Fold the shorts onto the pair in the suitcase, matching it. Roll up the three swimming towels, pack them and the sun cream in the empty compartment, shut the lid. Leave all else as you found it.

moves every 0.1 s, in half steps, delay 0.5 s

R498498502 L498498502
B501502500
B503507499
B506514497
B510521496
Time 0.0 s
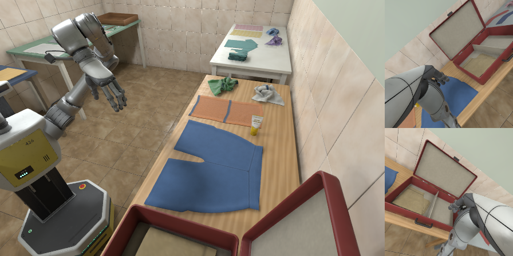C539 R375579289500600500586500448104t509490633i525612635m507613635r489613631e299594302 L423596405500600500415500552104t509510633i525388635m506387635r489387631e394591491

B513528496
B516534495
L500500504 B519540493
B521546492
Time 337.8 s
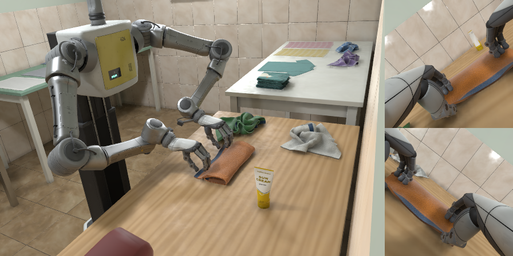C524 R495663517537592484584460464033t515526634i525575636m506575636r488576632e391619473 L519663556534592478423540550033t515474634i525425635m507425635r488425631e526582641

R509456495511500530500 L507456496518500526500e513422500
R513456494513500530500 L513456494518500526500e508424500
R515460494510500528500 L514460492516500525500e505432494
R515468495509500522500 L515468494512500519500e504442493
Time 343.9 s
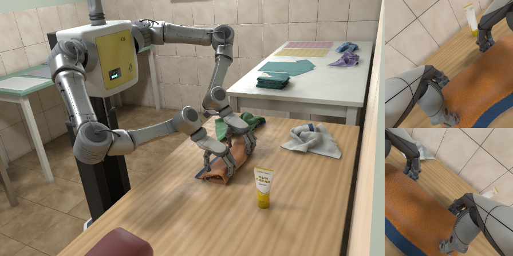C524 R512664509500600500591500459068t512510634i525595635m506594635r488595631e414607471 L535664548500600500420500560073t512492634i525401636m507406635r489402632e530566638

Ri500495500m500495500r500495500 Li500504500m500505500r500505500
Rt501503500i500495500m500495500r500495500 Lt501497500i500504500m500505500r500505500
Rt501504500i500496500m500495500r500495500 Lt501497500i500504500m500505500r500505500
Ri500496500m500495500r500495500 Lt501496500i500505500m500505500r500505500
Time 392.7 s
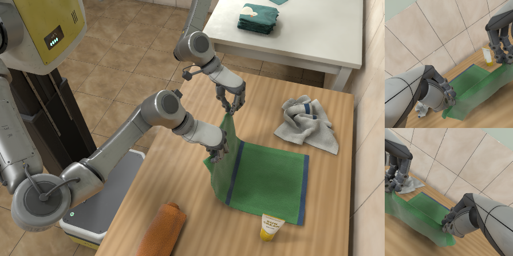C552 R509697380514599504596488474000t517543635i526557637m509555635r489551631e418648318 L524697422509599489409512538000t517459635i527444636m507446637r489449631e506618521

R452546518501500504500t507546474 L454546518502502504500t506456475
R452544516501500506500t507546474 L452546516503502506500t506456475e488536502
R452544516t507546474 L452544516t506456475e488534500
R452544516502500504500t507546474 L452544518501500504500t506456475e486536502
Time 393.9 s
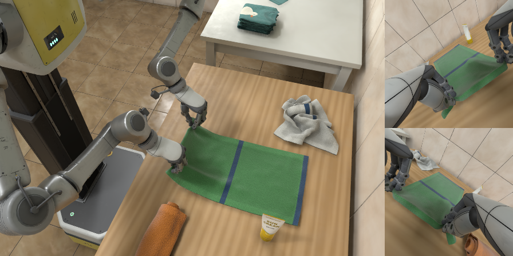C552 R478728391503600506597499475000t517543635i526557637m509555635r489551631e401667322 L493728433499600493408502539000t517459635i527444636m507446637r489449631e498643523

R481510506501500508500t507546474 L481512508503502508500t506456475
R488504503t507546474 Lt506456475
Rt507546474 Lt506456475
Rt507546474 Lt506456475
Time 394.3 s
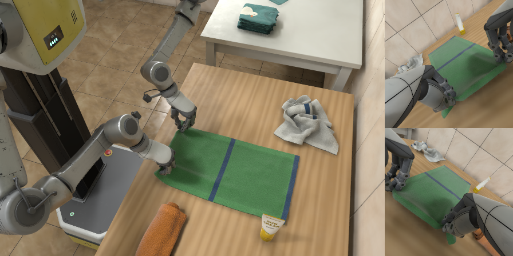C552 R468737395494599509597508475000t517543635i526557637m509555636r489551631e397670324 L482737437490599496409492540000t517459635i527444636m507446637r489449631e495648523

Rt507546474 Lt506456475
R500496500t507546474 Lt506456475
R502492498502502504500t507546474 L502492500502500504500t506456475
R504486498503502510500t507546474e523484493 L506486497505498509500t506456475
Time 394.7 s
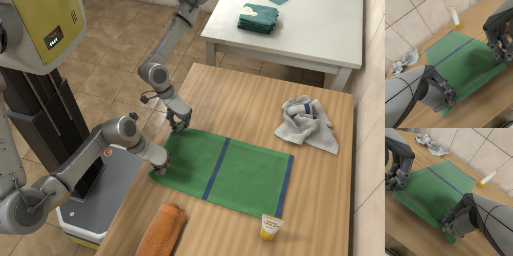C552 R463740396489599510596514476000t517542635i526557636m509555636r489551631e396671324 L478740438485599499409486540000t517459635i527444636m507446637r489449631e494650523

R510482497504504518500t507546474e535478492 L512482497508498517500t506456475
R513482494507506523500t507546474e541474493 L518482496509500521500t506456475
R519486494507504527500t507546474 L523486493511502527500t506456475
R523494491510504531500t507546474 L527494491514502530500t506456475
R527498491510504535500t507546474 L533498488514500532500t506456475e527444458
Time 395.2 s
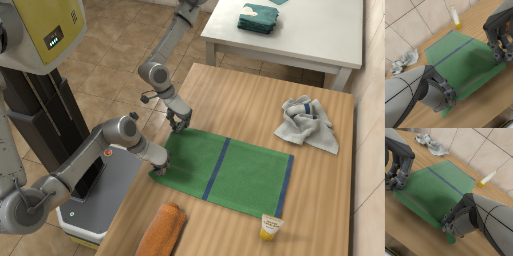C552 R463739396487599511596515475000t517542635i526557636m509555636r489551631e396670324 L478739438483599500410485540000t517459635i527444636m507446637r489449631e495649523

R533500488510504535500t507546474 L535500488512500535500t506456475e524446451
R537502487512502533500t507546474 L539502489514502532500t506456475
R539504487512502531500t507546474 L541506487514502530500t506456475
R537512487509500527500t507546474 L539512487511502527500t506456475
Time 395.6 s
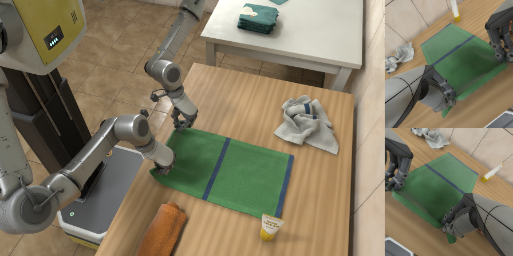C552 R466736395472595516591531473000t517542635i526557636m509555636r489551631e404665323 L482736437468595506413468538000t517459635i527444636m507446637r489449631e500640520

R531518490509500523500t507546474 L533516488509502521500t506456475
R523516491506500517500t507546474 L523516491506502515500t506456475
R515512494503500512500t507546474 L516512496503502512500t506456475e496510466
R506506499t507546474 L506506499t506456475e497506480
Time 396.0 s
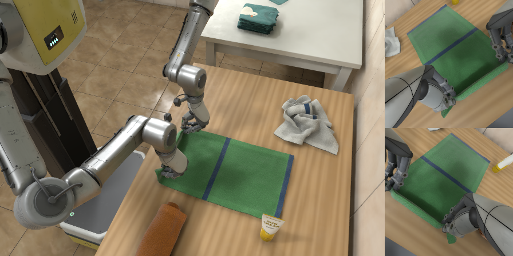C552 R472736393449582525579556475000t517542635i526556636m509556636r489551631e416659324 L488736435445582516425443534000t517459635i527444636m507446637r489449631e505629510

Rt507546474 Lt506456475
Rt507546474 Lt506456475
Rt507546474 Lt506456475
Rt507546474 Lt506456475
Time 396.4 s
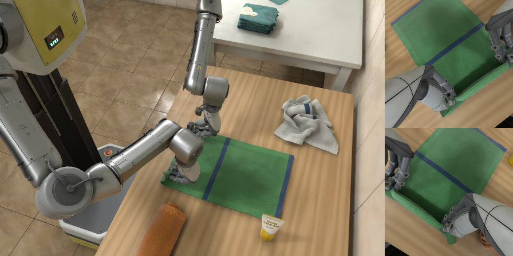C552 R479739391435569531567572480000t517542635i526556636m509556636r489551631e425658329 L495739432432570522437429530000t517459635i527444636m507446636r489449631e505629499

Rt506544476i492474487m497487493r500501500 Lt506458478i493523488m498514492r500499500
R500498500500500498500t503527487i496488495m498496496r500507501 L500498502500500498500t503474488i496511494m499504495r500493501
R500496500t500502497i498505499m497508499r500514500 L500496502t500498497i498494499m499490498r500485501
R502494500499500496500t498489499i500513499m497514500r500517500 L502494500499500496500t498510500i500483501m500488498r500483500
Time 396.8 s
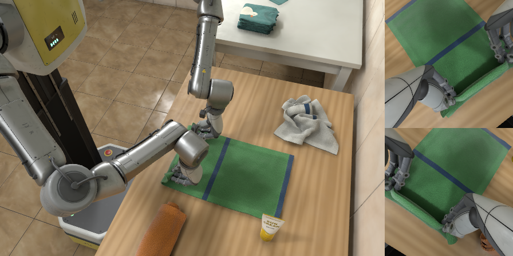C552 R480740391433568531565573480000t517542635i526556636m509556636r489551631e427658330 L496740432430568522439427530000t517459635i527444636m507446636r489449631e505630497

R504494498498500496500t498486499i499517499m498514500 L502494500498500496500t498513500i499487499m500485499
R502494498498500496500t498486500i499512498r500507500 L502494500498500496500t498513501i499491499r500493499
R502494500498500496500t499495500i499503499m500503500 L502494500498498496500t499505500i499499499m500495501
R502496502499500496500i500498500 L502494500499500496500t500500501r500499500
R500496502t500502501 L500496502500500498500m500501501
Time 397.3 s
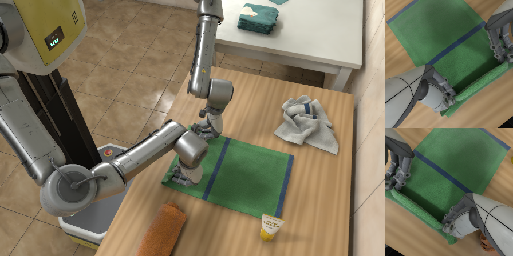C552 R480740390434568531566573480000t517543634i526559637m508558635r489558632e426658330 L497740432431569522438428530000t517458634i526441636m507442636r489442632e505629497

Rm500499500 Lt500499500i500501500m500501500
R498498500t500501500i500499500
hold
hold
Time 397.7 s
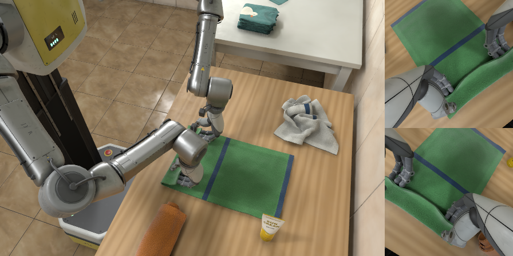C552 R481739390436571530568570479027t515529634i525573634m506572635r489570632e426658330 L498739431433571521436430531026t515471634i525428635m507428635r489429631e505628498

R502494500497500494500t499497500i500503500m500503500r500503500 L502494500497500494500t499503500i500497500m500497500r500497500
R508490499495500491500t499493500i500506500m500506500r500507500 L506490497497500490500t499507500i500493500m500494500r500493500
R510486499494500487500t499493500i500507500m500507500r500507500 L510486497494500487500i500493500m500493500r500493500
R510484497494500481500e495492491 L510484497492500481500
R502480500491500477500 L504480501491502477500
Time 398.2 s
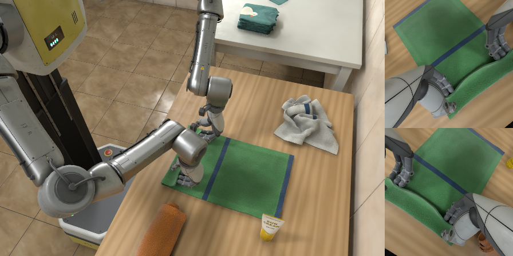C552 R481739390437571530569570479023t515531634i525571635m507571635r489571632e426658329 L498739432433572521435430531024t515469634i525429635m507429635r489429631e505628499

R494476501489500473500 L495476505493502473500
R482476504487498473500 L485476508492500471500
R474478505485498474500 L477478511490500471500
R473484507486500471500 L473486513490500471500
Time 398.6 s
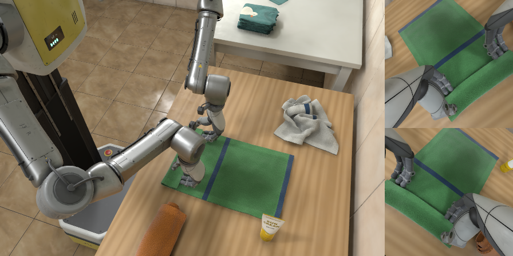C552 R483737389442576528573564477034t514525634i525576635m507576635r489577632e425657328 L500738431438576519431436533035t514475634i525424635m507424635r489423631e506626500

R471492508486500471500 L474492515490500471500e490530530
R469498508487498473500 L470498514490502471500e489532524
R467502510487498473500 L468502514490502471500
R467504510489500475500 L468504514493500475500
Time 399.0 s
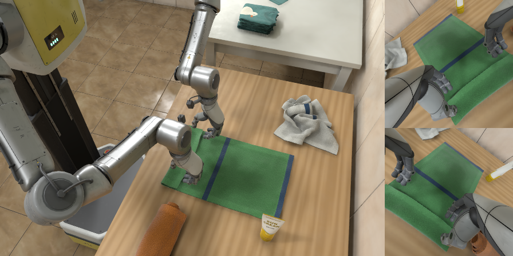C552 R483733389457588520584547473038t514524634i525578635m507578635r489578632e420657324 L500733431455588515420453537038t514476634i525422635m507422635r489421631e506625507

R469504510492500481500e472522505 L470506514493500479500
R475506509492500487500e482514504 L475506511496500484500
R481506506495500491500 L483506506497500490500
R490504503497500494500 L492504503
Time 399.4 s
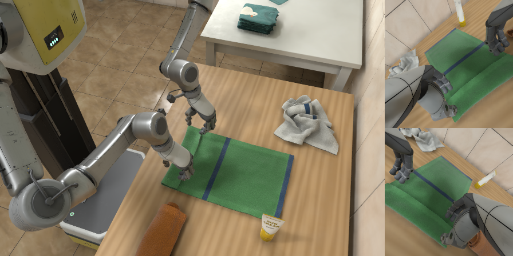C552 R478731390477597510592525470038t514523634i525578635m507578635r489578632e412661323 L496731433477597508412475540038t514476634i525422635m507422635r489421631e504631514

R496500501 L496502502500500498500
hold
hold
R496502502500500498500t500502500i500499500m500499500r500498500 L496500502500500498500t500497500i500501500m500502500r500502500
